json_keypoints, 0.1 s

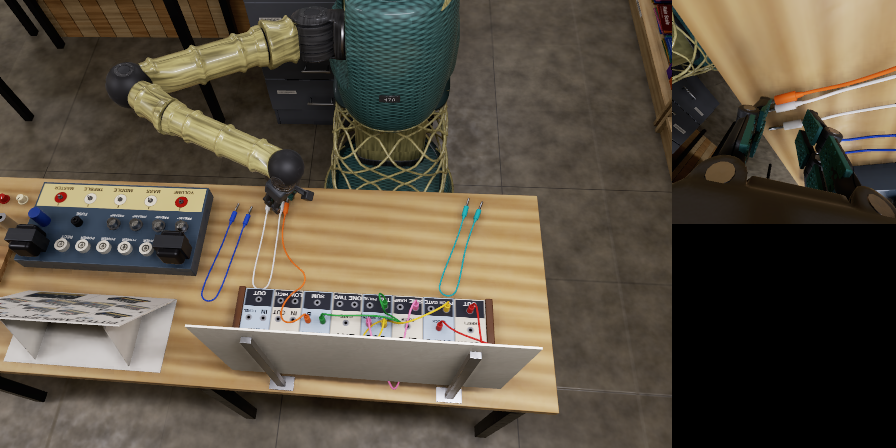R 508 -291 896, -18 -25 -95, 80 -59 1, 44. Base. Camera 1233 19 2160, -46 -10 -88, -8 99 -7
{"arm": {"points": [529.7, -260.8, 1009.9, 482.6, -271.8, 895.5, 534.3, -310.0, 895.9]}, "base": [0.0, 0.0, 0.000]}

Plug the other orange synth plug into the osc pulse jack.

{"arm": {"points": [525.2, -252.1, 1006.3, 481.9, -283.2, 895.0, 535.6, -305.9, 895.6]}, "base": [0.0, 0.1, 0.000]}
